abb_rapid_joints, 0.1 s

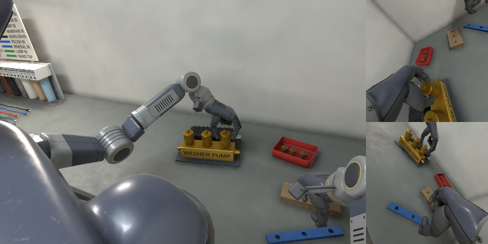R joints 84 62 -71 103 79 -79 -23, 447 -339 96, 0 0 -100, 84 54 0, 22, tips 17 21 107, 17 72 108, 6 44 74, -10 40 66, -21 39 59. L joints -5 66 -27 49 46 -79 -31, 639 -37 107, 0 0 -100, -52 86 0, 35, tips 15 -22 124, 24 -72 125, 6 -72 125, -9 -40 60, -21 -40 54. Torso joints 588. Base. Camera -1 -333 594, 69 51 -51, 54 -84 -11
T_ROB_R: MoveAbsJ [83.7,61.6,-70.6,102.8,78.7,-78.6,-22.5], vmax, fine, tool0;
T_ROB_R: g_MoveTo 21.6;
T_ROB_R: Set_thumb [16.6,21.4,106.8];
T_ROB_R: Set_index [16.7,72.3,107.5];
T_ROB_R: Set_middle [5.9,43.5,74.2];
T_ROB_R: Set_ring [-10.1,40.3,66.1];
T_ROB_R: Set_little [-21.2,39.0,59.2];
T_ROB_L: MoveAbsJ [-4.7,66.4,-26.8,49.2,45.6,-79.2,-30.9], vmax, fine, tool0;
T_ROB_L: g_MoveTo 35.2;
T_ROB_L: Set_thumb [14.5,-22.1,124.3];
T_ROB_L: Set_index [23.8,-72.4,125.2];
T_ROB_L: Set_middle [6.2,-72.2,124.9];
T_ROB_L: Set_ring [-9.3,-39.6,60.0];
T_ROB_L: Set_little [-21.3,-39.6,54.5];
Set_torso [587.5];
Set_base [0.0,0.0,0.0];

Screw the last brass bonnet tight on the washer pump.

T_ROB_R: MoveAbsJ [83.7,61.4,-70.8,102.7,78.6,-78.5,-22.7], vmax, fine, tool0;
T_ROB_R: g_MoveTo 21.4;
T_ROB_R: Set_thumb [17.2,21.2,106.5];
T_ROB_R: Set_index [16.7,72.5,107.6];
T_ROB_R: Set_middle [5.9,43.5,74.6];
T_ROB_R: Set_ring [-10.1,40.3,66.6];
T_ROB_R: Set_little [-21.6,39.0,58.7];
T_ROB_L: MoveAbsJ [-5.1,62.1,-31.1,59.9,29.7,-77.9,0.7], vmax, fine, tool0;
T_ROB_L: g_MoveTo 43.5;
T_ROB_L: Set_thumb [15.5,-17.1,124.3];
T_ROB_L: Set_index [23.8,-76.4,125.1];
T_ROB_L: Set_middle [6.1,-77.2,124.9];
T_ROB_L: Set_ring [-9.3,-39.6,62.0];
T_ROB_L: Set_little [-21.3,-39.6,56.5];
Set_torso [589.1];
Set_base [0.1,0.0,0.0];
